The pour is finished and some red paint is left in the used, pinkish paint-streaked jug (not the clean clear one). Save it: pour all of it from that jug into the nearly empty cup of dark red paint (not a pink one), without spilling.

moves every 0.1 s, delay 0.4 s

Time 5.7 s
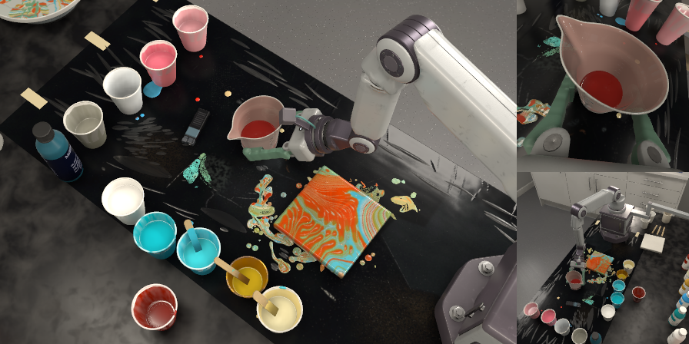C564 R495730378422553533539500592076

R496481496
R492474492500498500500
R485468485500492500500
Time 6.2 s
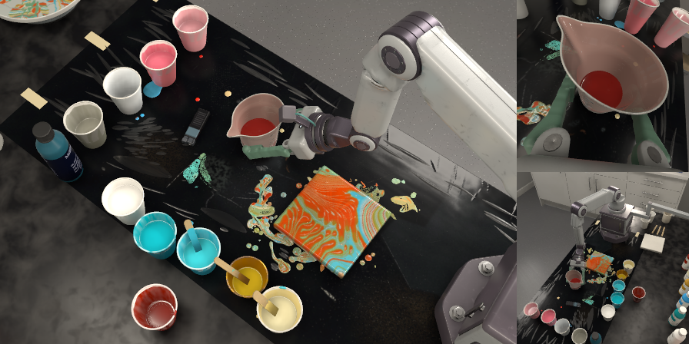C564 R495727378422553533539501592075

R475474472500477500500
R473477471500476501500
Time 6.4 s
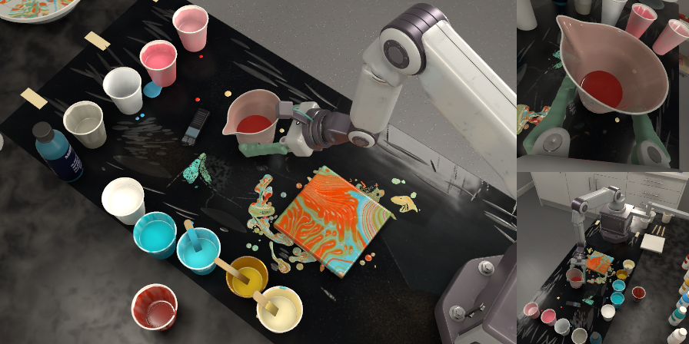C564 R493723376421553532538500593075

R472479470500476501500
R472481468502476499500
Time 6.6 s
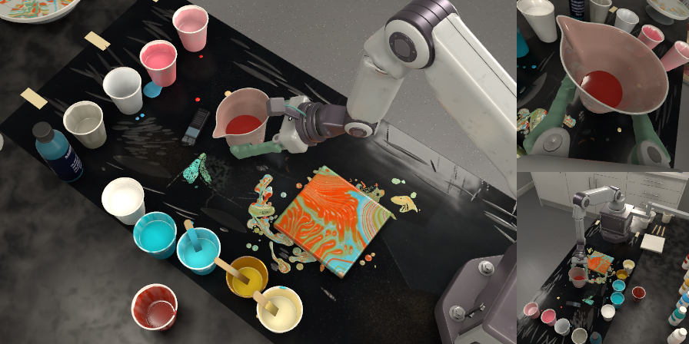C564 R487714370418553520524500597075

R471481468505477499500
R470483467506477499500
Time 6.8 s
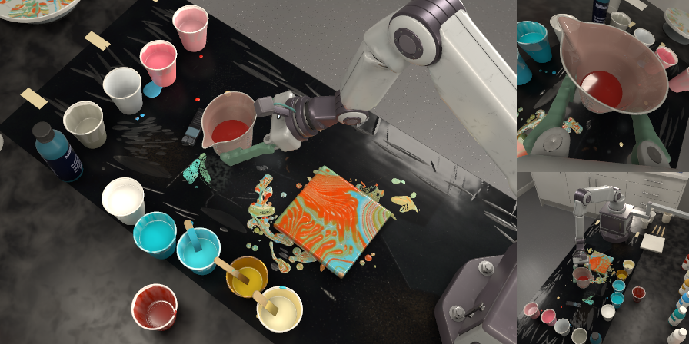C564 R482708364416553505506500600075

R469485466507477500500
R469489465508478500500
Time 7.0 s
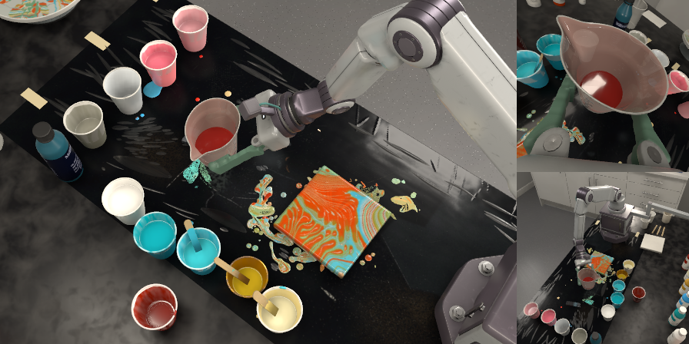C564 R475704357416553490488500599075

R469492465509478501500
R469494467510478502500
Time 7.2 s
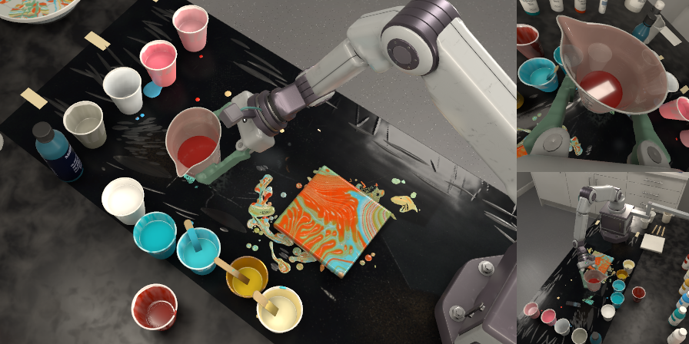C564 R469700350420555478471495596075

R471497468510479503500
R472502469511480504500
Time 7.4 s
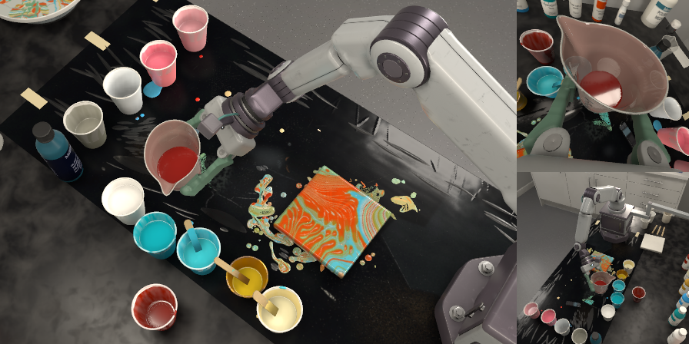C564 R462697343425557468455490589075

R473506471511480505500
R474510474510480506500
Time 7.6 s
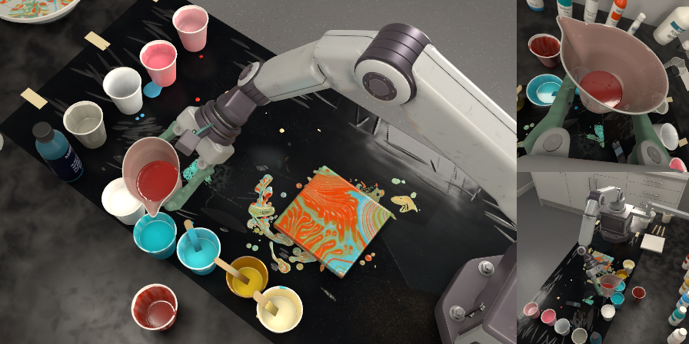C564 R454695335431560460441484579075

R477514477510481506500
R482515482508485506500
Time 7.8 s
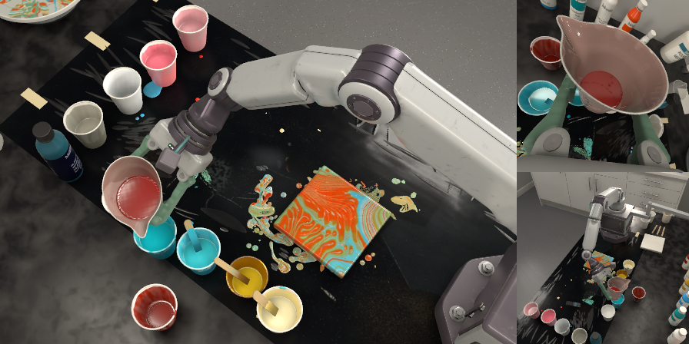C564 R448695328436562454429477567075

R487513487506488506500
R492509492504492504500
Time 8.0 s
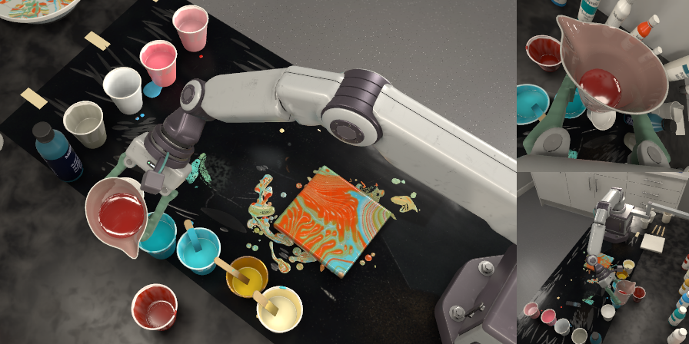C564 R442697322442564450421469553075

R496505496502496502500
R498502499
